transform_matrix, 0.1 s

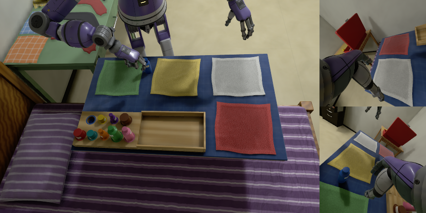R 317 -129 154, 0 0 -100, 51 86 0, 59, tips 15 10 124, 24 83 125, 6 83 125, -10 40 66. L 362 359 243, 0 0 -100, -94 -34 0, 96, tips 15 12 123, 21 -106 124, 4 -106 125, -13 -107 122. Base. Camera 1094 -92 992, -52 2 -85, 25 96 -13
right matrix: -0.861 0.508 0.000 0.317 0.508 0.861 -0.004 -0.129 -0.002 -0.003 -1.000 0.154; gripper: 0.059; thumb: 0.015 0.010 0.124; index: 0.024 0.083 0.125; middle: 0.006 0.083 0.125; ring: -0.010 0.040 0.066
left matrix: 0.343 -0.939 0.001 0.362 -0.939 -0.343 -0.001 0.359 0.001 0.000 -1.000 0.243; gripper: 0.096; thumb: 0.015 0.012 0.123; index: 0.021 -0.106 0.124; middle: 0.004 -0.106 0.125; ring: -0.013 -0.107 0.122
base: 0.000 0.000 0.000

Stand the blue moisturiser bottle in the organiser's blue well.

right matrix: -0.920 0.392 0.000 0.297 0.392 0.920 -0.003 -0.117 -0.001 -0.003 -1.000 0.152; thumb: 0.015 0.009 0.124; index: 0.023 0.083 0.125
left matrix: 0.343 -0.939 0.001 0.363 -0.939 -0.343 -0.001 0.359 0.001 0.000 -1.000 0.243
